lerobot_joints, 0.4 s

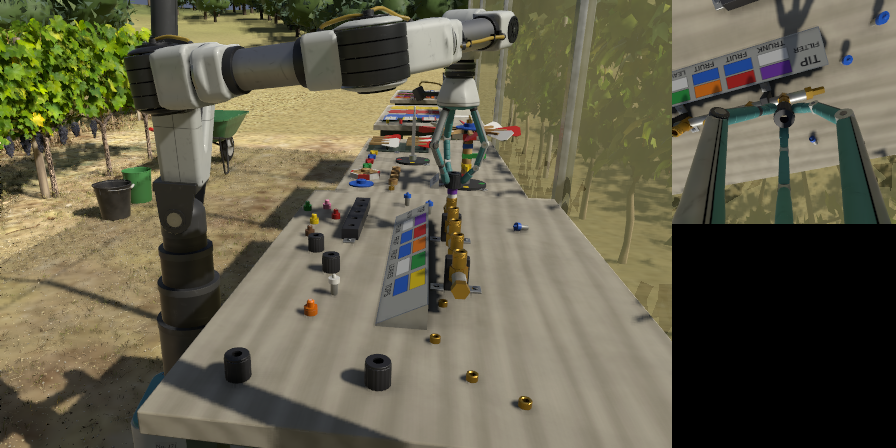R joints 101 29 -88 79 -85 96 -164, 595 -70 128, 0 0 -100, 82 57 0, 26, tips 0 -18 199, 16 10 199, -18 11 199. Torso joints 301. Base. Camera 328 -1156 387, 2 95 -31, 100 -2 0
{"j1.pos": 101.3, "j2.pos": 29.0, "j3.pos": -88.4, "j4.pos": 79.1, "j5.pos": -85.3, "j6.pos": 96.0, "j7.pos": -164.4, "grip.pos": 15, "thumb_x.pos": 0.0, "thumb_y.pos": -18.5, "thumb_z.pos": 198.9, "index_x.pos": 16.0, "index_y.pos": 10.0, "index_z.pos": 199.1, "middle_x.pos": -18.1, "middle_y.pos": 10.7, "middle_z.pos": 199.0, "t1.pos": 301.0, "forward.pos": 0.0, "left.pos": 0.0, "turn_left.pos": 0.0}

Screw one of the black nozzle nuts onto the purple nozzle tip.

{"j1.pos": 100.3, "j2.pos": 29.2, "j3.pos": -88.8, "j4.pos": 79.4, "j5.pos": -86.0, "j6.pos": 95.0, "j7.pos": -164.3, "grip.pos": 6, "thumb_x.pos": 0.0, "thumb_y.pos": -6.1, "thumb_z.pos": 195.6, "index_x.pos": -1.0, "index_y.pos": 0.8, "index_z.pos": 193.1, "middle_x.pos": -0.1, "middle_y.pos": 0.7, "middle_z.pos": 192.0, "t1.pos": 301.0, "forward.pos": 0.0, "left.pos": 0.0, "turn_left.pos": 0.0}
